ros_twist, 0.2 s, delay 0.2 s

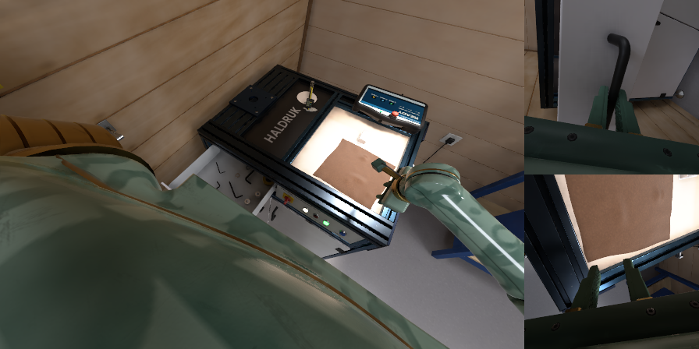R 479 -149 1022, 42 0 -91, 91 -2 42, 33. L 75 376 809, 91 -2 -42, -42 1 -91, 12. Base. Head 34 60. Camera 80 37 1519, 41 28 -87, 57 -82 0

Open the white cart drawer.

right_twist: {linear: {x: 0.000, y: 0.000, z: 0.000}, angular: {x: 0.00, y: 0.00, z: 0.00}}
right_gripper: {position: 0.033}
left_twist: {linear: {x: -0.058, y: 0.000, z: 0.000}, angular: {x: 0.00, y: 0.00, z: 0.00}}
left_gripper: {position: 0.007}
cmd_vel: {linear: {x: 0.000, y: 0.000}, angular: {z: 0.00}}
head: {pan: 0.00, tilt: 0.00}
